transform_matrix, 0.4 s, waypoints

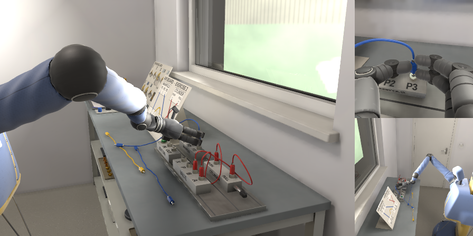R 894 -30 107, 88 27 -39, 28 -96 -5, 4, tips 0 -15 160, 15 10 161, -15 13 161. Base. Camera 573 -1284 538, 18 95 -27, 98 -19 -1
matrix: 0.388 0.276 0.879 0.894 0.063 -0.960 0.274 -0.030 0.920 -0.050 -0.390 0.107; gripper: 0.004; thumb: 0.000 -0.015 0.160; index: 0.015 0.010 0.161; middle: -0.015 0.013 0.161
base: 0.000 0.000 0.000

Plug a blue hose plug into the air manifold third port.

matrix: 0.395 0.277 0.876 0.897 0.069 -0.960 0.272 -0.031 0.916 -0.047 -0.398 0.095; gripper: 0.000; thumb: 0.000 0.001 0.150; index: 0.015 -0.002 0.153; middle: -0.015 -0.002 0.154
